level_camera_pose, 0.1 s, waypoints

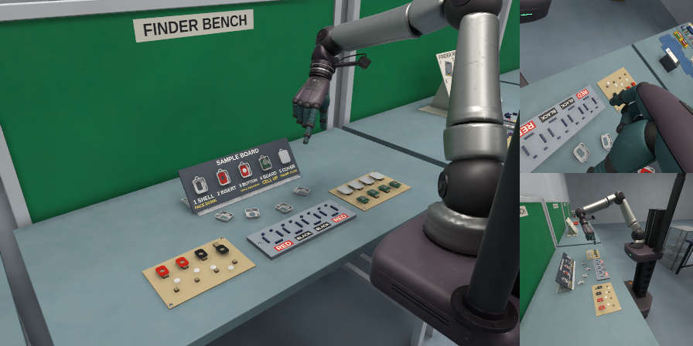R 136 384 978, 0 100 0, -49 0 -87, 72, tips 15 -12 123, 16 105 124, 6 44 74, -10 40 66, -21 39 60. Base. Camera 625, -1 46 89, 100 1 0
R534596495500600500451500413072t500500500i500500500m500500500r500500500l500500500 B500500500

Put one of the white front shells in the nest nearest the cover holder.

R534609495500600500450500413071r500499501l500500501
